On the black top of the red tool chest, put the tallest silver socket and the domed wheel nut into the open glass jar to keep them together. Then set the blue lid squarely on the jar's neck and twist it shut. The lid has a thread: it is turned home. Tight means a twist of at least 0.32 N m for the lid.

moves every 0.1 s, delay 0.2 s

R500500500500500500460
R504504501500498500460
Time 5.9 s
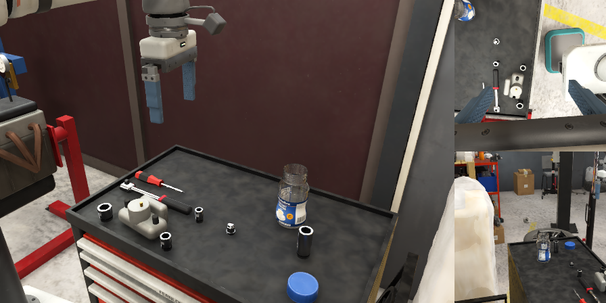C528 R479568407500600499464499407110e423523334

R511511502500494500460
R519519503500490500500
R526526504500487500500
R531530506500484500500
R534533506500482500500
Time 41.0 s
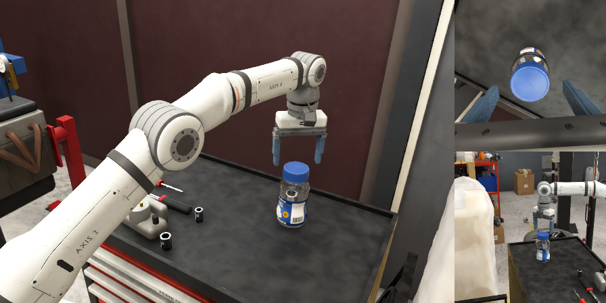C528 R545617449500600500400500491094e478569385

R487476488
R489482489
R491486491
R494492495
hold
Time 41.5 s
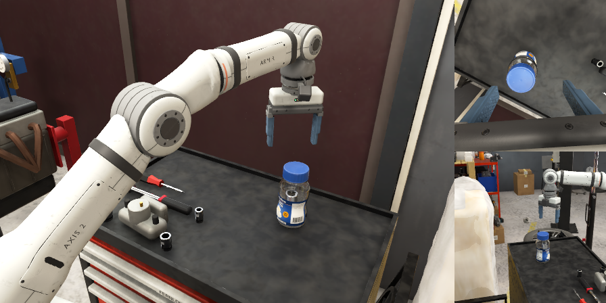C528 R540604444501600500400501491094e473560380

hold
hold
hold
hold
hold
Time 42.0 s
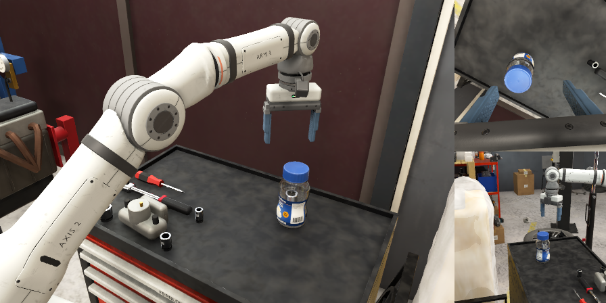C528 R539602443500600500400500491094e472558379

hold
hold
hold
hold
hold
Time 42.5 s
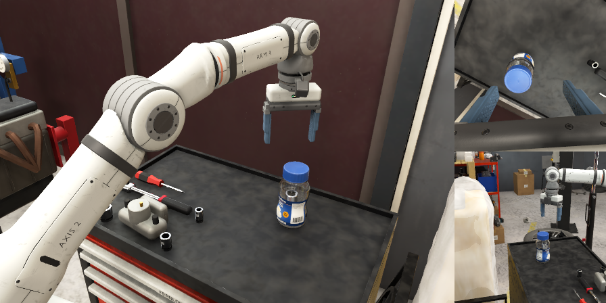C528 R539602443500600500400500491094e472558379

hold
hold
hold
hold
hold
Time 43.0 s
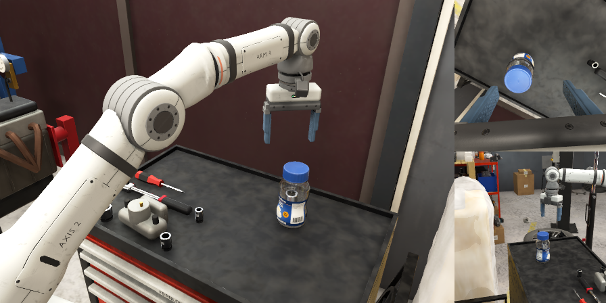C528 R539602443500600500400500491094e472558379

done
